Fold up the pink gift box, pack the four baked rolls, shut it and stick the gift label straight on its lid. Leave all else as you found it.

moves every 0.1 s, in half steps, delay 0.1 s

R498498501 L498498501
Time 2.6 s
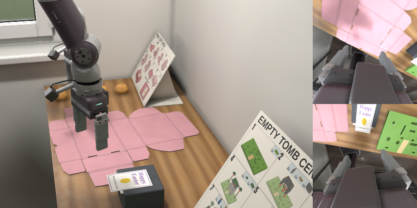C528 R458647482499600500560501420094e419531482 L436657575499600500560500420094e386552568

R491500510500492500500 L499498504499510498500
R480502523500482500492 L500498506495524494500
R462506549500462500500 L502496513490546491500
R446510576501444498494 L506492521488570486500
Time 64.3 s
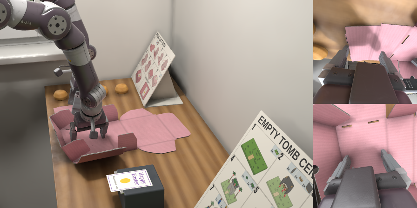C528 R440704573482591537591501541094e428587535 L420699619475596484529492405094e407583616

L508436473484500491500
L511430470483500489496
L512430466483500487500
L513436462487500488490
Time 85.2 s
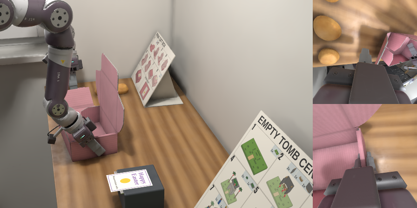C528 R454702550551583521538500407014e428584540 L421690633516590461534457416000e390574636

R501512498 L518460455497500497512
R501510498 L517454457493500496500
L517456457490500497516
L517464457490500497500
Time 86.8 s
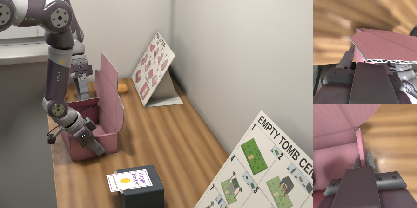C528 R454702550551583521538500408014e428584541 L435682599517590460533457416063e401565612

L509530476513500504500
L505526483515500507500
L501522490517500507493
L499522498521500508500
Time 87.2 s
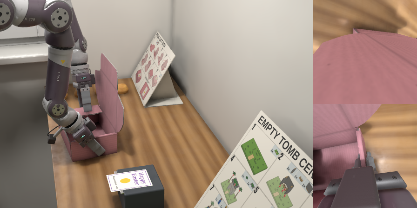C528 R454702550551583521538500407014e428584541 L437688594513594468535466413060e405569605

L499528498524500509491
L498530499524500509500
L499536498521500508490
L499536502518500510500
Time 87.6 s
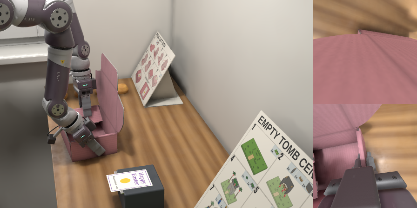C528 R454701550551583521538500407014e428584541 L436692594507599486537484408045e409570599

L500536500517500507495
L502524501513500498500
R500500500500500500500 L501498498500500500500
hold
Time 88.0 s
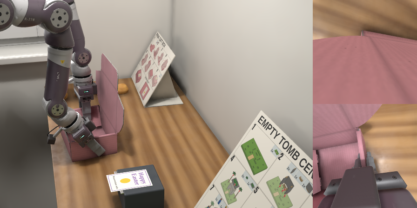C528 R454701550552583521537500407014e428584541 L436696595503600493537493407034e412572596

hold
hold
hold
R500504500504500495500 L499508496502500501509
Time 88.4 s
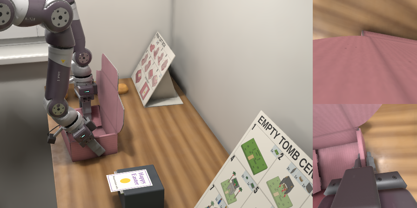C528 R454701549551584520537500407014e428584540 L436695596503600494537493407033e411572596

R499506502505498491500 L500516494504500499510
R499508502 L500516494506500493500
R500508500 L501510498507500485500
L500508500508500479500
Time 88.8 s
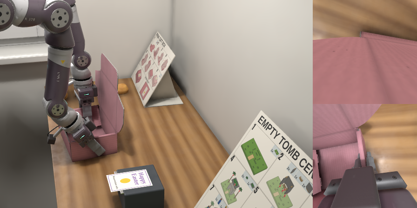C528 R454701550552583521538500407014e428584541 L436697595504600496537495407044e412574595

L498508499508500479500
L496508499509500478496
L492508500515498471500
L492508500523498465500
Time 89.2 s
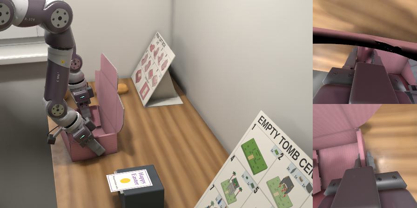C528 R454701550552583522538500408014e428584540 L437699595520598502537495407042e403576592

L494508500527498460490
L493508502524498455500e465536471
Re498518508 L496506501517500463490e477534479
L493502502508502481492
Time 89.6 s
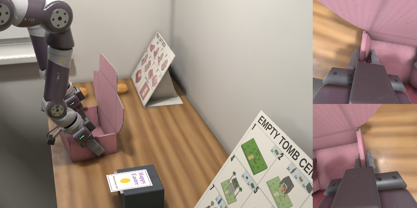C528 R453701550551583522539500408014e428584540 L436700597546587519538500407032e391583586

L495502503504500495490
L495502503504498501490
L495500503506500502490
L498498501506500502490
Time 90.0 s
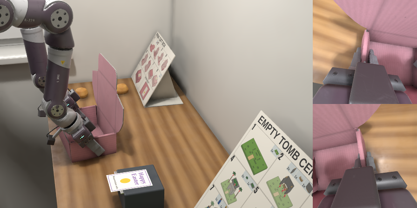C528 R453701550551583523540501408014e428584540 L435700597554582519537497407023e389585586

L498498499507500504490
L499496498505500504490
L499496496503502503491
L499496496504502501492
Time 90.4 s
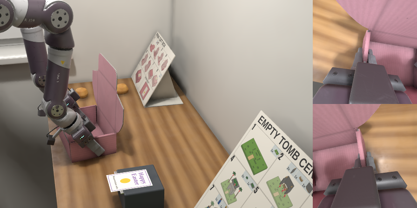C528 R453701549551583523539501408014e428584540 L435699598554582521538498408016e389584586

L499496496504502501492
L499496496504502501492
hold
hold
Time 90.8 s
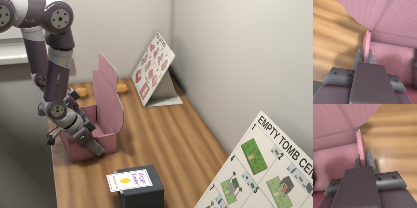C528 R453701549551583523539501408014e428584539 L435699598553582521538499408015e389584586

L502498492500504500493
L502496492500504500493
L502496492500504500493
hold
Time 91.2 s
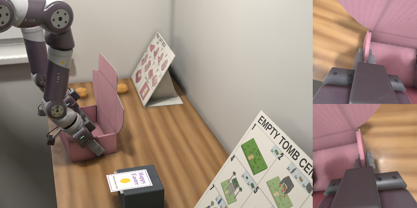C528 R453701549551583523539501408014e428584540 L435699598552582523539501408013e389584585

hold
R501510502500500494500 L499498496499500498500
R499510502502498494500 L496500499497498497500
R500510500502498494500 L498500501497498497500
L499500502
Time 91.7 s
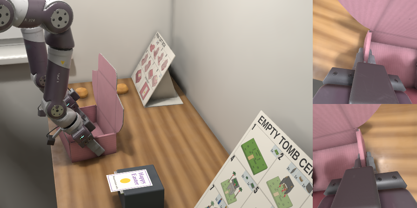C528 R453701549551583523540500408014e428584540 L434699599552582523540500409013e389584585

L500502500
hold
L501502498
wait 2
R500510500502500494508 L500506500500500500508
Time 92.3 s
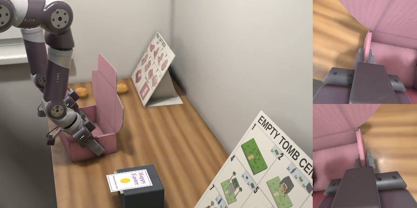C528 R453701549551583523540500408014e428584540 L434700599552582523541500409012e389584585

L498510499
L498516501498500499508
R500512500 L498520501498502499508
L498522499500500500508
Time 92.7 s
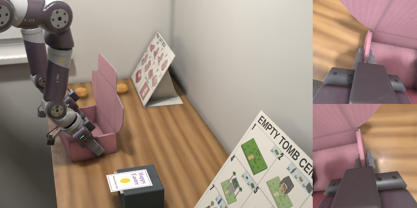C528 R453701550552583522540500408014e428584540 L434700599553582523541499409014e390585585

R500514500 L498524499
L500524500
L499526502
R502516501 L501526502
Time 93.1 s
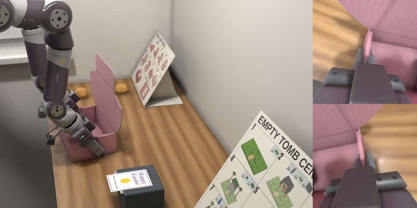C528 R453701550551583523540500408014e428584540 L434701598551583523541500409014e390586585

L501528502
L501526502502502494500
L501526502
hold
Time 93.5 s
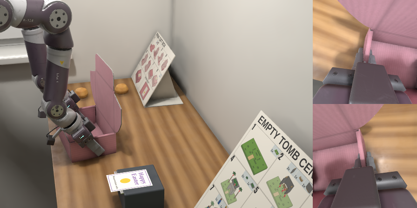C528 R453701550552583523540500408014e428585540 L434702598550584522541500409014e391586586

hold
R498510499502498494510 L492512498504502493510
R496502499502498494516 L485500493504502493516
R496492499 L484488491
R496480499501500496500 L491476495501502496500
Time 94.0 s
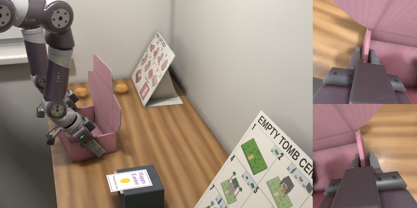C528 R453701550551583523541500409030e428584540 L433701598550584522541500409030e390585585

R491464495494500513500 L489460497494502513500
R486448492486500533500 L485448495484500533500
R482444490483500543500 L483446493477500541500
R480446490484498545500 L484448491473502540500
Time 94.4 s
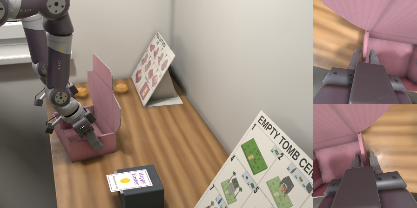C528 R451693549539590518541501409030e427574538 L430693597538591516540499408030e389575586

R484454491486498540500 L483454493475502534500
R490470493491500524500 L487472494485502523500
hold
L496500499
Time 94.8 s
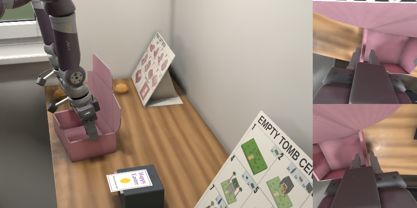C528 R448686548518598511541503409030e426561533 L428685595520598503540495408030e394562591

hold
Le506500502
R499494496499500504504 L496494501499500504504
R496470486489500517500 L488468505496500520500
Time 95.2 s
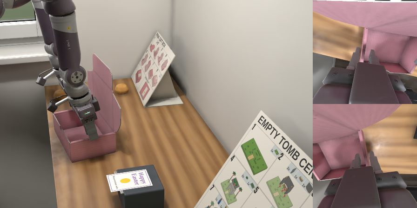C528 R448685547517598511541503409030e426561533 L427685595518598503540495408030e395562591

R496440472478494531500 L475446513495500536529
R507418450480462523500 L452456536496500534500
R519412429489428509497 L427478568501498523509
R525410422496408501500 L432496586
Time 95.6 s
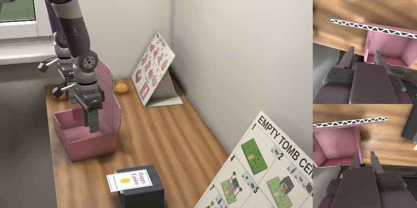C528 R449673540502600501556500417032e425552528 L422678600501600500540499408072e402553595

R531406430496400499500 L452502592
R546408457496396499500 L479500604
R561414491496392499500 L506500612
R572422524496396499500 L541500606502500499500
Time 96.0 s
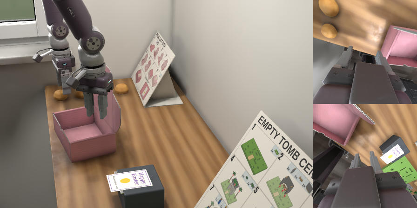C528 R457654529501600502597499474031e420540515 L415678620501600499541499409072e398553611

R571430542496404499500 L566500593504500495500
R556446538496426499500 L580500582507500490500
R536464525498450499500 L581498577509500484503
R517480513501474498500 L585498573510500480500
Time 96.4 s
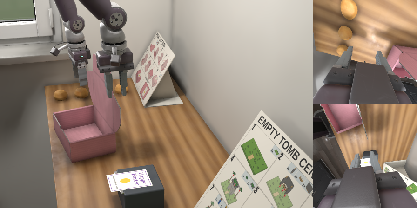C528 R470642536501600500594499534031e420539515 L429679638505600502540499409074e397558620

L585498573511500478500
L585498573511500478500
L585496573511500478500
L585498573511500478500
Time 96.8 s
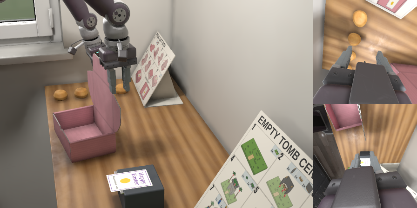C528 R472640537502600501591498541031e420539516 L446679653519598508540499408075e399566625

L583504571511500478500
L565526555510500482500
L545544538506500487500
L523546521505500491500
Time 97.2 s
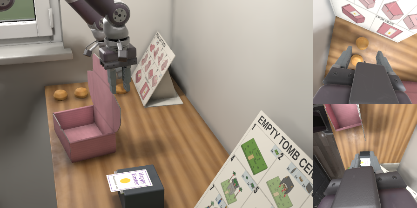C528 R472640537502600501591498541031e420539516 L461683666530594513540500408075e401578629

L508536507
L500518500
L499504498
hold
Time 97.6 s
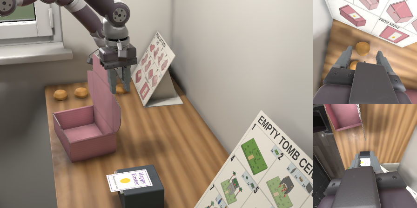C528 R472640537502600501591498541031e420539516 L464689668533593514540500408075e402587631

hold
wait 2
R497498497
hold
hold
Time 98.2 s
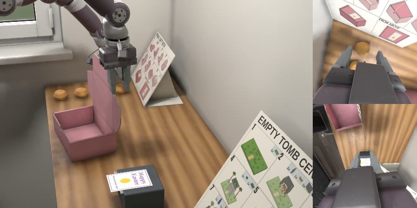C528 R472640537502600501591498541031e420539516 L464689668533593515540500408075e402587631

hold
R499500498 L498512501500498500500
L497528503
L496550505500496500500
L498562506500496500500
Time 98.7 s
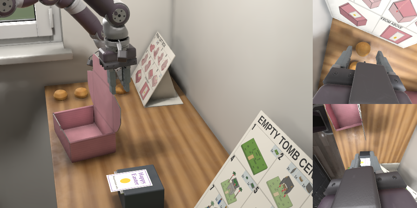C528 R472641537502600501591498541031e420539516 L464692668533593515541500409075e403590631

L497552503
L498532499501500498493
L498512499
R497498497
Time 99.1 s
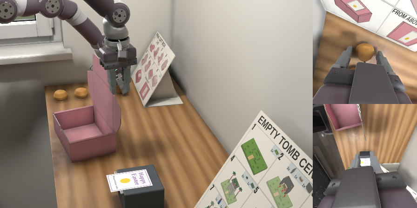C528 R472641537502600501591498541031e420539516 L464703670532593515542500409067e403601631

hold
L499498498500500500481
hold
L499494498
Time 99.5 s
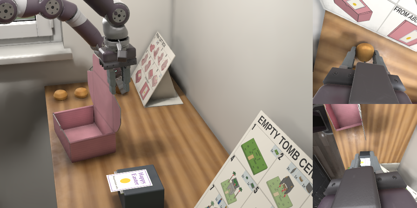C528 R472641537502600501591498541031e420539516 L463703670533593515542500409049e403602631

L499478498
L497458497
L495424496
L490400491499500502500
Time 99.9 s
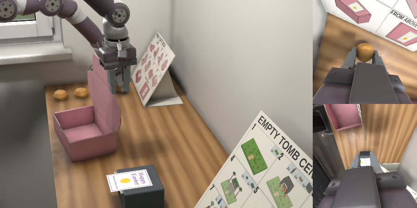C528 R472641537502600501591498541031e420539516 L463699669533593515543500409049e403597631

L470404474498500508500
L449430453494500513500
L427462436490500518500
L414484424490500520500
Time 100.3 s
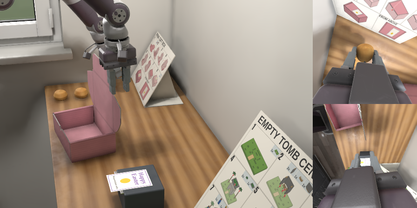C528 R472641537501600501591498541031e420539516 L458682665529595514542500409049e401577629

L409496421489500522500
L408500418489500522500
L410500419489500522500
L408500418489500522500
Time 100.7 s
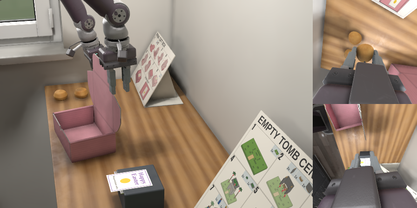C528 R472641537501600501591498541031e420539516 L440680649516598508543500410049e398565624

L410500419489500522500
L410500417490500518500
L418500411494500513500
L430500400
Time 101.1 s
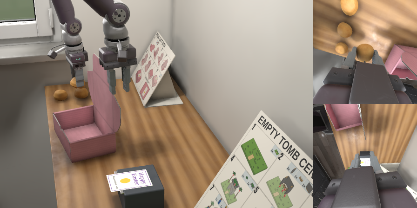C528 R472641537501600501591498541031e420539516 L422680633503600501543500410049e397558619

L465498387
L499498377498500499500
L533500374499500498500
L556502377502500494500
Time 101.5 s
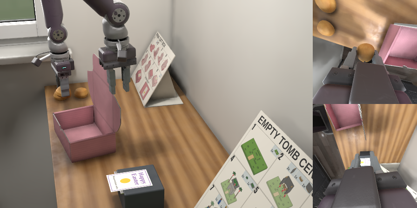C528 R472640537502600501591498541031e420539516 L414680611501600501543500410049e399554606

L571500390503500490500
L574500399503500489500
L572502405504500487500
L574504407505500485500
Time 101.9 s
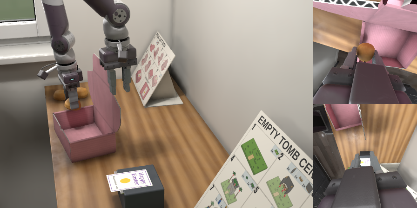C528 R472641536501600501591498541031e420539516 L428680588505600504543501410049e403556586

L574502407505500483500
L570502412505500483500e507528435
L556500431504502487500e505522449
L539500453503502490500e504518466
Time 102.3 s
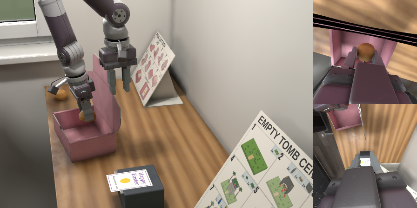C528 R472641536502600501591498541031e420539516 L443681570516598508543501410049e404561571

L520498477502500494500e501510484
Le500502494
L498498501499500498500
hold
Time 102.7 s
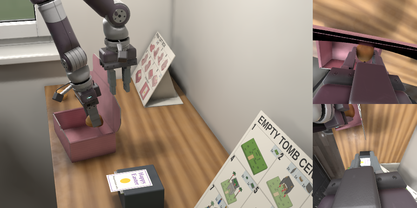C528 R472641536501600501591498541031e420539516 L448681563520598510543501410049e404563567

hold
hold
L498498499
L498506499
L498518499
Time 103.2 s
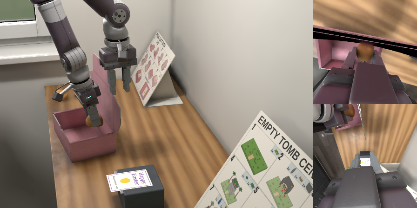C528 R472641536501600501591498541031e420539516 L448681563520597509543500410049e404563567

L498540501
L498564501
L498576501
L498568501
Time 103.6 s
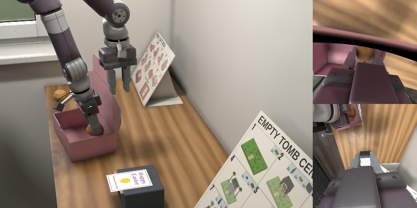C528 R472641536502600501591498541031e420539516 L448692564520598510543500410049e407570566

L498550501
L496532499
L498516499501500498503
hold
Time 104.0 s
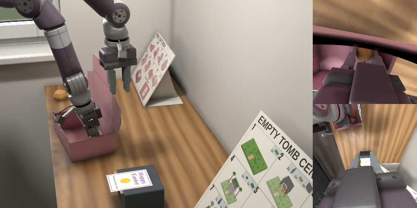C528 R472641536502600501591498541031e420539516 L448701563520597510543500410049e408581566

L498500501500500500513
hold
hold
hold
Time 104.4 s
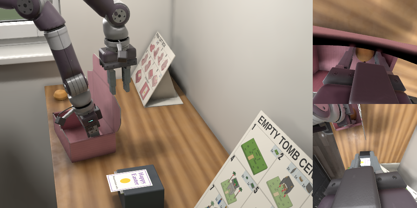C528 R472641536501600501591498541031e420539516 L448702563520597510543500410065e409582565

L496492501
L496480501
L496462501
L498440501
L498422501
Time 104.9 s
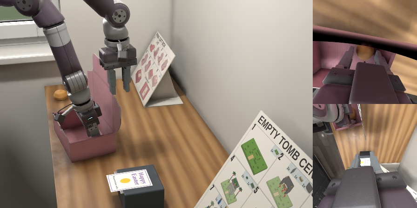C528 R472641536501600501591498541031e420539516 L448698563520597510543500410065e408578566

L498412501
L479422523499500504505
L447444559495500511500
L424468586493500517500
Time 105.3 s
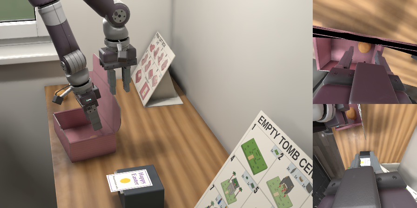C528 R472641536501600501591498541031e420539516 L447682565520598509542500409070e404563568

L417488594492500519500
L417498594493500517500
L418500592493500515500
L419498595495500515503
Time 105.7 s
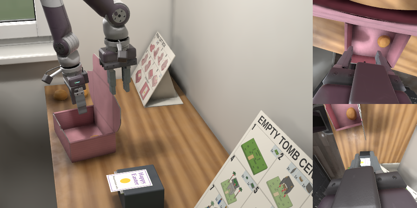C528 R472641537501600501591498541031e420539516 L432678583509600504542499409070e402555582

L421498604496500513500
L431498613497498510500
L444498623
L468500626
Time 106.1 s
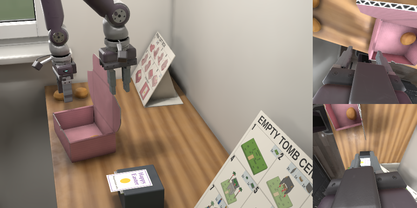C528 R472641536502600501591498541031e420539516 L417677604501600500542499409073e399552600

L500502625502500501500
L530502617
L556502606504500499500
L567502597505500497503
